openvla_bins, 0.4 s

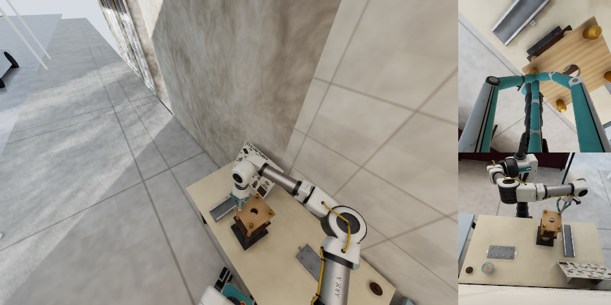R 54 285 820, 0 70 71, 82 41 -40, 0, tips 0 -3 199, 6 4 200, -5 5 200. Base. Camera 1148, 0 -70 -71

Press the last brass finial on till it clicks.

128 134 134 128 128 128 18 128 139 123 114 121 121 141 120 121 128 128 128
